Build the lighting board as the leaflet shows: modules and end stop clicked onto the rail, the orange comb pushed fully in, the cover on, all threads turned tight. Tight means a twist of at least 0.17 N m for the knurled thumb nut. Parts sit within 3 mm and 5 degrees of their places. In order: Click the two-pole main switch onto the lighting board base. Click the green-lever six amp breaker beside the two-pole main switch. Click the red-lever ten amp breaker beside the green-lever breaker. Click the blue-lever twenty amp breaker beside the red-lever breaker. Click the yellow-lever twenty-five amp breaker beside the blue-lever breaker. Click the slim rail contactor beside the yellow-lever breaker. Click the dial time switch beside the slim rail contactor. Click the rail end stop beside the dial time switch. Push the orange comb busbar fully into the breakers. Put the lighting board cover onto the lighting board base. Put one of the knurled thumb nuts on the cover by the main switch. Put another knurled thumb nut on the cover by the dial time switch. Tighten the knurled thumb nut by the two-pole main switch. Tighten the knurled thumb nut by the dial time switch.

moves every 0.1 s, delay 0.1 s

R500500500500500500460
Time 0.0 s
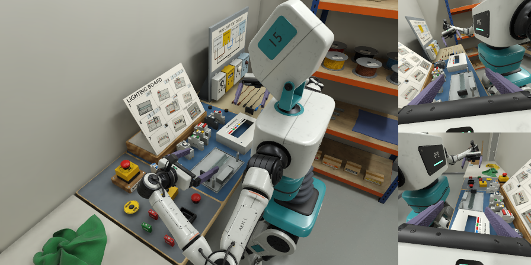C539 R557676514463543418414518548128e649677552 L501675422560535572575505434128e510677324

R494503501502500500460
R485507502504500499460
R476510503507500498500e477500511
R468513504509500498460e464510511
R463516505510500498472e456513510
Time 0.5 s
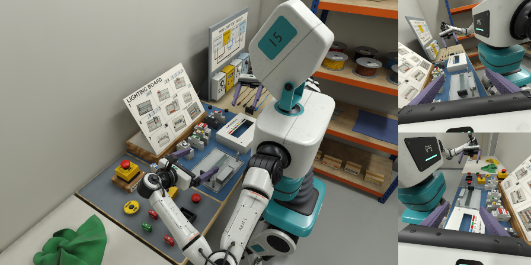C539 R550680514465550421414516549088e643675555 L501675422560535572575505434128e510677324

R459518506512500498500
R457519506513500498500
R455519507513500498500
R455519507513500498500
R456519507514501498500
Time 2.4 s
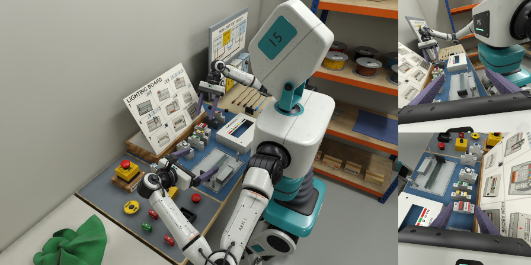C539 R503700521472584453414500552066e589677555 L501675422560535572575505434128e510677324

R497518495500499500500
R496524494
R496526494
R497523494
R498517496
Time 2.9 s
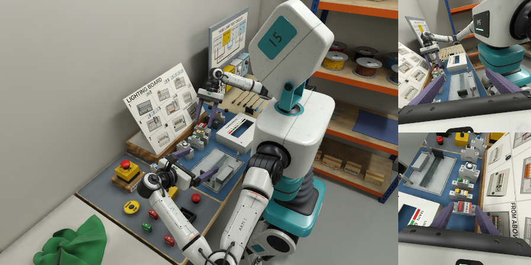C539 R501712518472584452414500551066e590683553 L501675422560535572575505434128e510677324

R499508498
hold
R500500500
R500500500500500500460
R500500500500500500460
R500500500500500500460
hold
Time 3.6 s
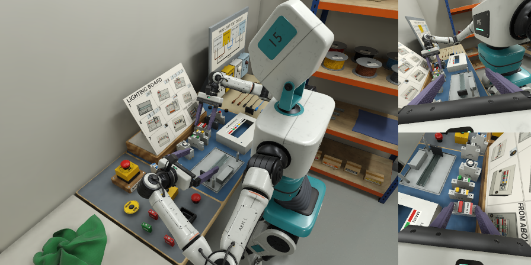C539 R501714518472583452414500551056e590684553 L501675422560535572575505434128e510677324

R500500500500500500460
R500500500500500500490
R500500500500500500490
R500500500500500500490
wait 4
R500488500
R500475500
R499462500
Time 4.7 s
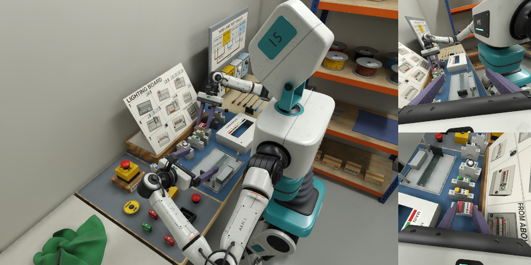C539 R501710518472584453414500551044e589681554 L501675422560535572575505434128e510677324

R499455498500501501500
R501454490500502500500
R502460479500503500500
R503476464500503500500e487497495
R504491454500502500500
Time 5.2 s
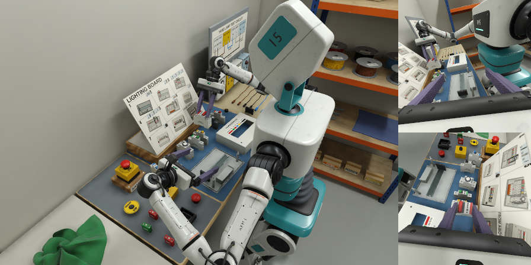C539 R501689511470584454416500554041e582673554 L501675422560535572575505434128e510677324

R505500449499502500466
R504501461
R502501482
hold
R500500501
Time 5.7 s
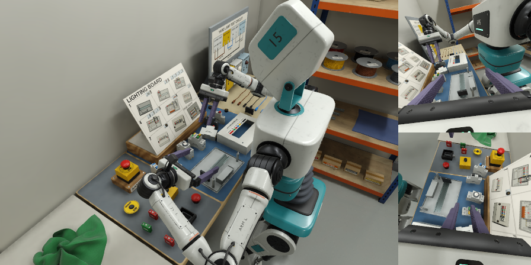C539 R503688493469584455417500556031e578675551 L501675422560535572575505434128e510677324

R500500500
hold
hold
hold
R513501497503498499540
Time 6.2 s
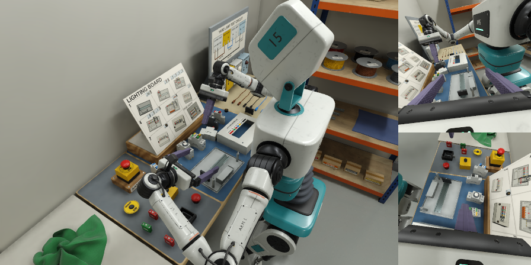C539 R503688493469583454417500556000e579676551 L501675422560535572575505434128e510677324

R526501495507497497540
R536501502511495495540e508479511
R539502514513493493540e514469516
R531505534514492492540e520462518
R518509548515491492528e520463515
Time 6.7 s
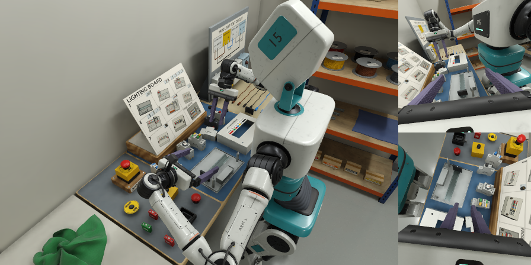C539 R520689499482594470412498547057e585664558 L501675422560535572575505434128e510677324

R502520550515492492500e507474506
R490531543514492492500e496486500
R483537534513493493500e488492496
R481536528513494495500e483498493
R484529521510495496500e483503492
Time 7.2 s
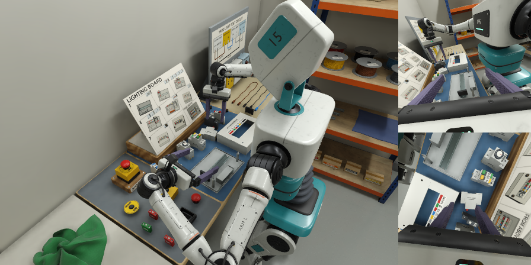C539 R517703519497600491406500535066e585656558 L501675422560535572575505434128e510677324

R488521514507497498500e488504494
R494511507504498499500
R498503502
hold
hold
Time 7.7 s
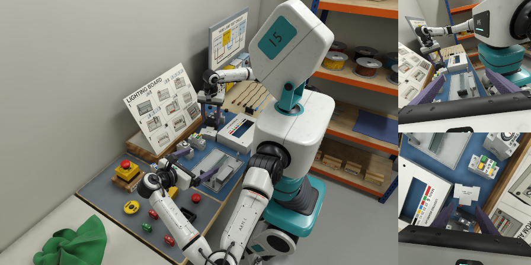C539 R512711525500600500405500530066e579657556 L501675422560535572575505434128e510677324

hold
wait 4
R500509500
R500519500
R500525501
R500527500
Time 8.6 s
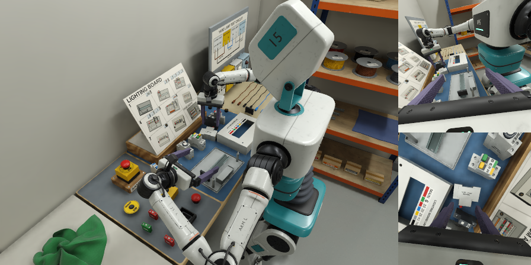C539 R512716525500600500405500530066e580660556 L501675422560535572575505434128e510677324

R500524500
R500517500
R500509500
hold
hold
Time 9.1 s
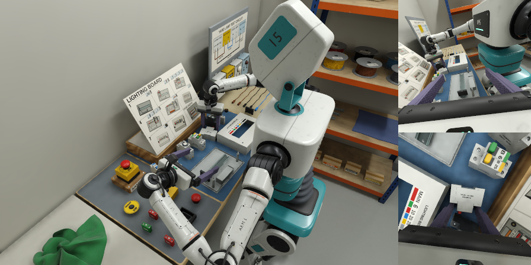C539 R512726525500600500405500530066e581663556 L501675422560535572575505434128e510677324

R500500500500500500460
R500500500500500500460
R500500500500500500460
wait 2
R500500500500500500460
R500500500500500500490
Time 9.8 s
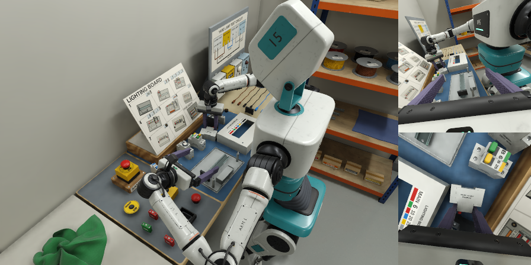C539 R512726525500600500405500530044e581663556 L501675422560535572575505434128e510677324

R500500500500500500490
R500500500500500500490
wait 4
R500489500
R500476500500501500500
R498464498500504501500
R498457496500508500500
R497456493500510500500e490475497
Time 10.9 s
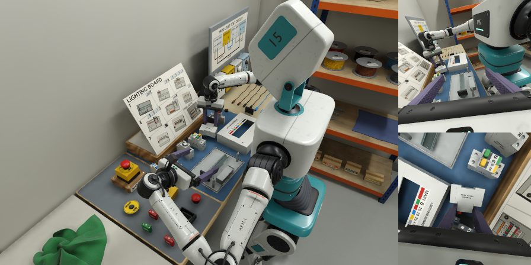C539 R512717524500600500405500533044e580660556 L501675422560535572575505434128e510677324

R495461491500512500500e490471497
R494474488500510500500e490478494 Le501498499
R493487487500511500500
R495497492500524500500
R498499498499538500500
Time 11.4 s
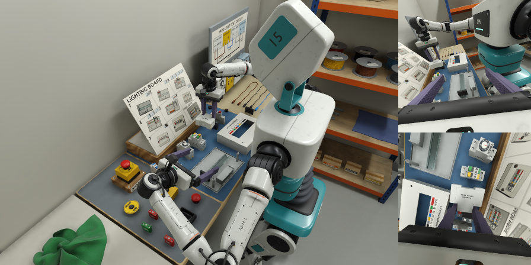C539 R509700519500600501417500555044e574648553 L501675422560535572575505434128e510676324

R500500500499545501500
R500499500500547501500
R500499500500547500500
R500500500500547500500
R500500500500547500500
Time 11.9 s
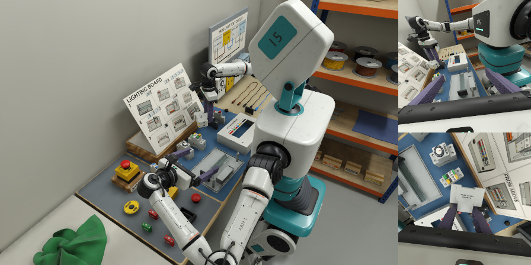C539 R509700518500600500487500599044e574648553 L501675422560535572575505434128e510676324

R500501499500544500500
R499510498500530500500
R499522497500516500500
R498532495500511501500
R497536495500511501500
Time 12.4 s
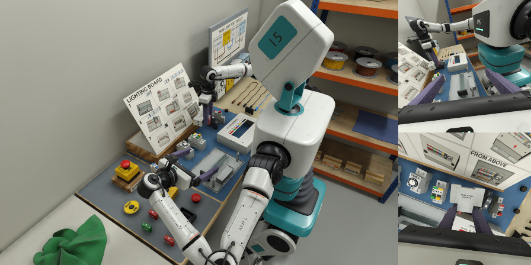C539 R509706518500600500544500590044e574652553 L501675422560535572575505434128e510676324

R497531496500510500500
R498522497500507500500
R499511498
hold
hold
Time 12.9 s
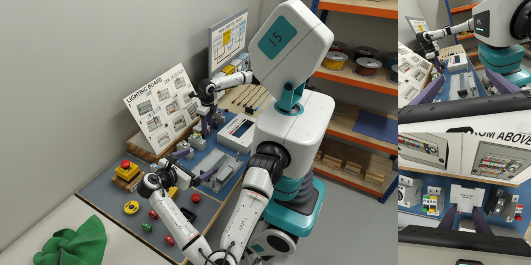C539 R508719516500600500555500584044e573657552 L501675422560535572575505434128e510676324

hold
hold
R498505497500501500500
R495511494
R496512495
R498510497
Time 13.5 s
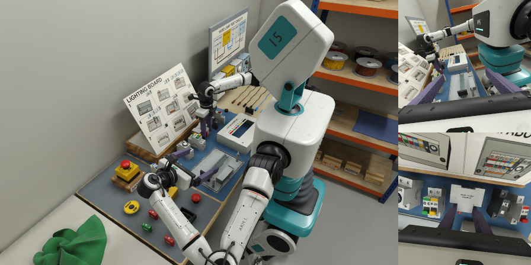C539 R506722514500600500555500583044e572659551 L501675422560535572575505434128e510676324

R500509499
R500508500
hold
R500501500
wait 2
R500501500500500500522
hold
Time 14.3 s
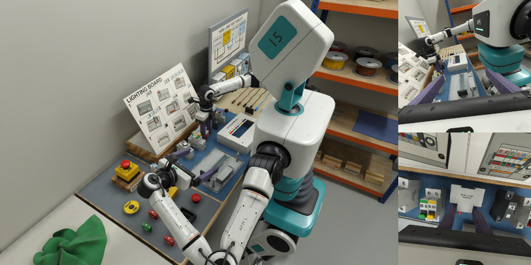C539 R506726514500600500555500583044e572661551 L501675422560535572575505434128e510676324

hold
hold
hold
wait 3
R500488500 L508500510501502503460
R500475501501500501500 L516500521502504506460
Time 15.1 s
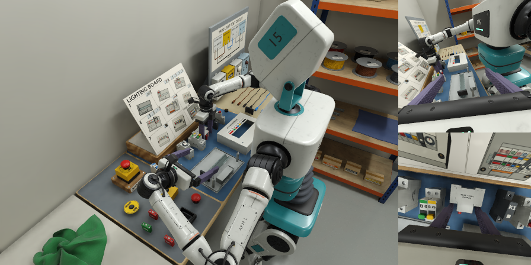C539 R506725514500600500555500583066e572660551 L501675423560535572575506434128e510676324

R498464505502500503500 L524499531503506508460
R496459509503500506500 L528499536503507510500
R495463511503500507500 L525499532503505509460e481468505
R496473511503500507500e508484506 L518500524503503507463e485492510
R495477510503500507500 L515500521503503505500e485517517
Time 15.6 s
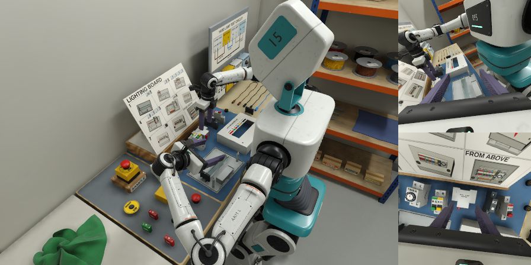C539 R505707518491599504555502583066e575651554 L514675439562542567565520427074e500664327

R495477510503500507500 L515499521502504505500e483532524
R494470514504500509500 L520500528503505507500e478535536
R492460518506500512500 L526501538503507511500
R490453522507500514500 L529502543503508514500
R490450522507500515500 L528504543503508516500
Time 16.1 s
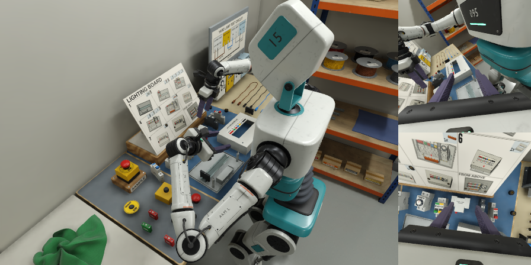C539 R501689525473595513554505584066e581643557 L525676455562548562553533422066e486680351

R491450522507500515500 L522506540502508517500
R491450522507500515500 L516509537501508517500
R491451521506500515500 L509511533500508517500e484488553
R491454520506500514500 L504513528500507518500e488482544
R493462516505500511500 L498514524499506518500e492483539
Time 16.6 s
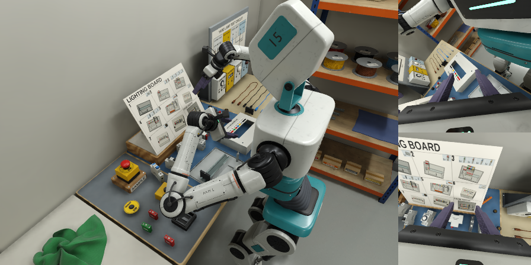C539 R496662537447582524553509585066e590636559 L535680475553566553526547416066e475676383

R495472512504500508500 L493515520498505518500
R497484507503500505500 L490516517497505518500
R499494503 L488517516497505519500
R500499500 L487517516498505519500
L487516515498505518500
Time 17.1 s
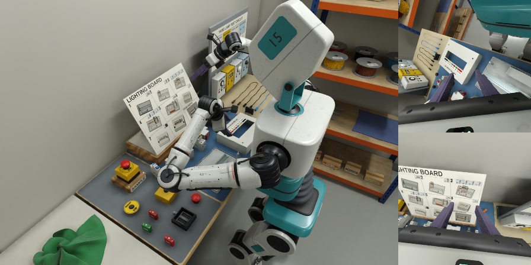C539 R494651542439574528551510585066e592634559 L530689485532583545500548412066e474668400

L487515515497505518500
L487515516497505518500
L488515516497505519500
L487515515497504519500
L487514515497504518500
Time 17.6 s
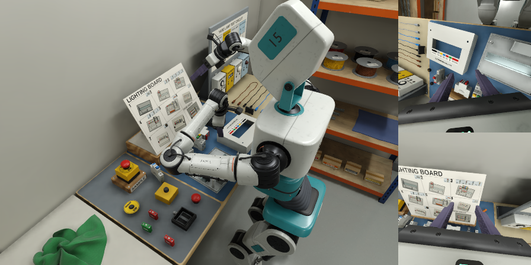C539 R494651542439574528551510585066e592634559 L523697494506592538476538411066e476660414

L487514516497505518500
L487514516498506518500
L487514516498505518500
L487513516497505519500
L488513516497505519500
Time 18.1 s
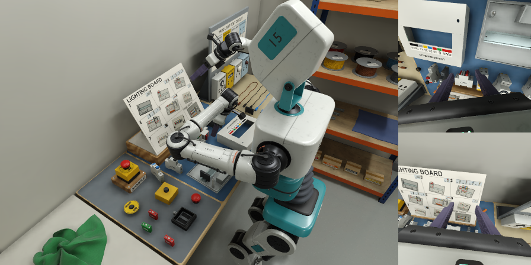C539 R494651542439574528551510585066e592634559 L516705503477591534457522412066e482655427

L488512516498505517500
L488511515498505516500
L490508512498504514500
L494506509498503511500
L496504505499502506500
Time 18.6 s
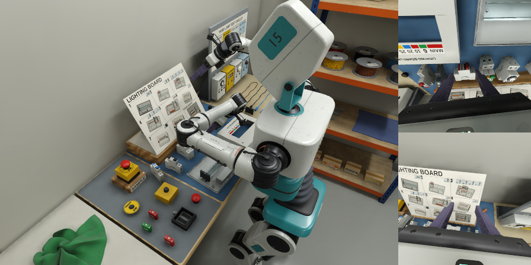C539 R494651542439574528551510585066e592634559 L510711510453582532446502416066e489652436

L498501502
hold
hold
hold
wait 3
L497509502
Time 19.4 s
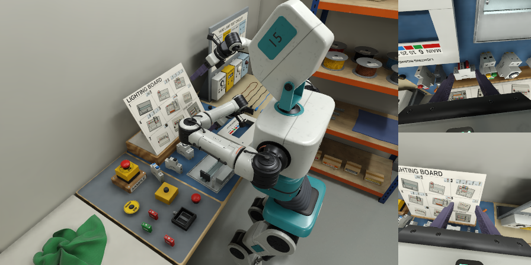C539 R494651542439574528551510585066e592634559 L509712511451581533445500417066e489652437

L494518505
L492523506
L493525505
L494522504
L496517503
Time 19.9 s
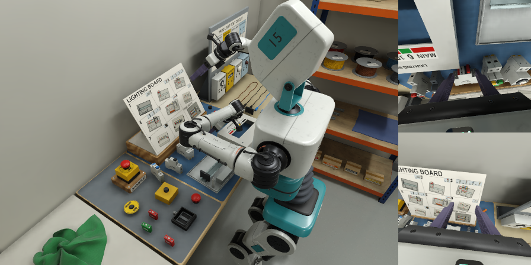C539 R494651542439574528551510585066e592634559 L506721514451581532445500417066e489656437

L498509502
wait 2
L500500500500500500460
L500500500500500500460
L500500500500500500460
hold
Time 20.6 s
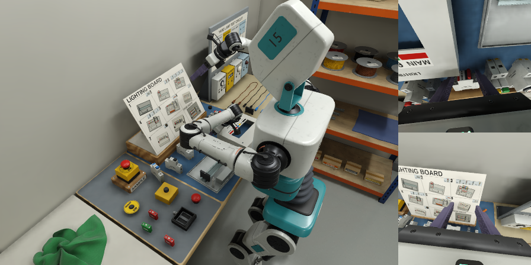C539 R494651542439574528551510585066e592634559 L505725515451581532445500417064e490658437

L500500500500500500460
L500500500500500500490
L500500500500500500490e499504498
L500500500500500500490
hold
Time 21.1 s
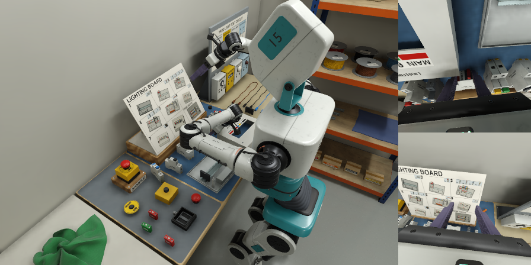C539 R494651542439574528551510585066e592634559 L505725515451581532445500417044e490659437

hold
hold
hold
L500487500
L501474500500499499500
L505465501501496495500
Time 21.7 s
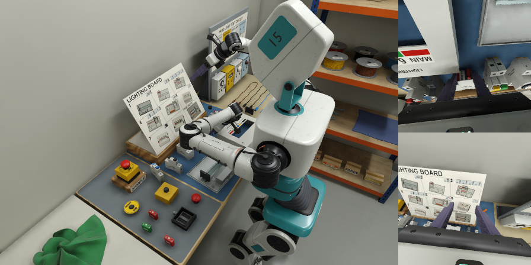C539 R494651542439574528551510585066e592634559 L505720514452581532445500416044e489656436

L510463503502493490500
L512465504502491487500
L513468505503490485500
L514470504503490485500
L513472502502489485500
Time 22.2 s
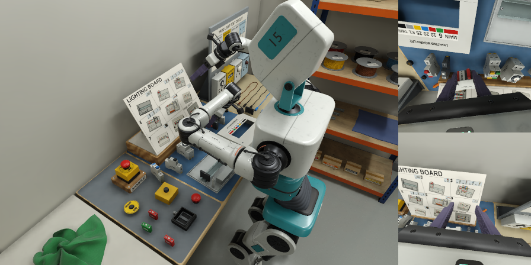C539 R494651542439574528551510585066e592634559 L512702516468590529462516409044e489650437

L512477497502489485500
L510482491503490485500
L506487483503490485500e488509485
L504491477502489485500e486514481
L503496472502489485500
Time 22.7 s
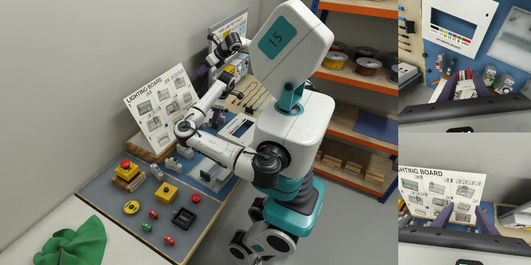C539 R494651542439574528551510585066e592634559 L517693510490595529488527405044e485653431

L502499468502489485500
L501500467502490485500
L501499467502490484500
L501499467502489484500
L501499467502489485500
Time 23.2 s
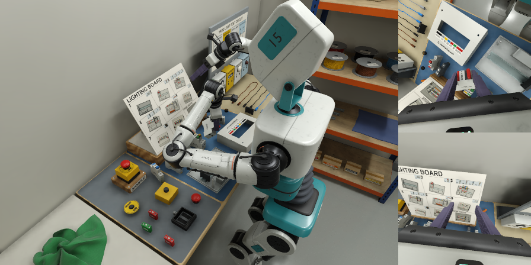C539 R494651542439574528551510585066e592634559 L517692492512593534516532407044e476664412

L501499467502490485500
L501500468502490484500
L499501469502490484500
L498502470502490485500
L497505471502490485500
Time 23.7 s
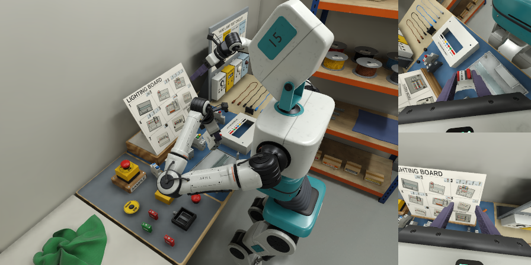C539 R494651542439574528551510585066e592634559 L517692476529586541540528413044e474672391

R500500500 L495508472502490485500
L493510473502490484500
L491512474502490484500
L490513474501489485500
L491514474501489485500
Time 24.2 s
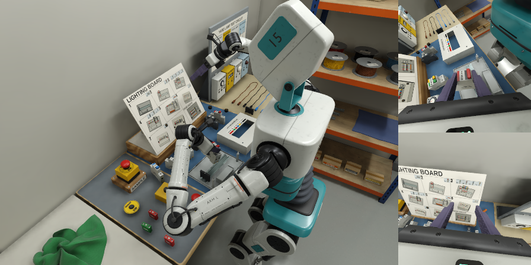C539 R494651542439574528551510585066e592634559 L513698460545572553566514426044e484680355

L491513476502490486500
L491512478502491487500
L492509483501493490500
L495507488501495493500
L497503494500498496500
